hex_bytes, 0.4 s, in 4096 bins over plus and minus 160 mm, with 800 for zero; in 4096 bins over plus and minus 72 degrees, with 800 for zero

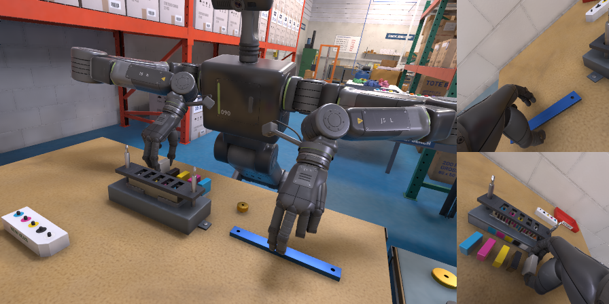R -150 309 633, 4 100 -4, -56 -1 -83, 28, tips 15 26 124, 25 74 125, 5 64 123, -10 43 56, -22 42 51. L 133 316 389, -1 100 -1, 46 2 89, 60, tips 15 -9 124, 24 -84 125, 6 -84 125, -10 -40 66, -21 -39 59. Base. Camera 1161, 3 38 93, 100 -9 0

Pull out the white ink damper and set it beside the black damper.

7FB7FC8A88007F97FED857D56F28558248E58357F682580A8008008008008008008B07F777F80080080061D800800800800800800800800800800800800800800800800800800
